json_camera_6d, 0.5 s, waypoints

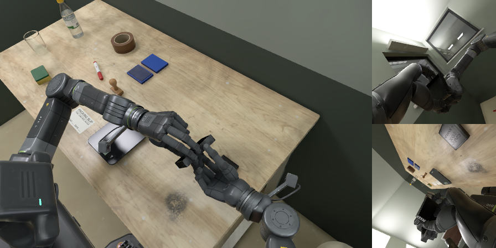R 38 67 604, -65 -76 -4, -30 20 93, 38, tips 18 11 126, 22 86 125, 5 43 114, -11 45 115, -20 38 94. L 6 68 590, 81 57 14, -30 20 93, 59, tips 16 -6 124, 24 -79 125, 7 -79 125, -10 -43 56, -22 -42 51. Camera 799, -11 -58 -81
{"right": {"position": [0.038, 0.067, 0.604], "rotation": [0.698, -0.622, 0.355, -0.295, 0.201, 0.934], "gripper": 0.038, "thumb": [0.018, 0.011, 0.126], "index": [0.022, 0.086, 0.125], "middle": [0.005, 0.043, 0.114], "ring": [-0.011, 0.045, 0.115], "little": [-0.020, 0.038, 0.094]}, "left": {"position": [0.006, 0.068, 0.590], "rotation": [-0.508, 0.795, -0.331, -0.297, 0.199, 0.934], "gripper": 0.059, "thumb": [0.016, -0.006, 0.124], "index": [0.024, -0.079, 0.125], "middle": [0.007, -0.079, 0.125], "ring": [-0.010, -0.043, 0.056], "little": [-0.022, -0.042, 0.051]}}

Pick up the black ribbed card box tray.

{"right": {"position": [0.037, 0.067, 0.605], "rotation": [0.698, -0.622, 0.355, -0.295, 0.203, 0.934], "gripper": 0.023, "thumb": [0.018, 0.018, 0.125], "index": [0.022, 0.083, 0.125], "middle": [0.005, 0.042, 0.114], "ring": [-0.011, 0.045, 0.115], "little": [-0.020, 0.039, 0.094]}, "left": {"position": [0.006, 0.067, 0.589], "rotation": [-0.509, 0.796, -0.329, -0.295, 0.198, 0.935], "gripper": 0.065, "thumb": [0.016, -0.002, 0.124], "index": [0.024, -0.083, 0.125], "middle": [0.007, -0.083, 0.125], "ring": [-0.010, -0.043, 0.056], "little": [-0.022, -0.042, 0.051]}}
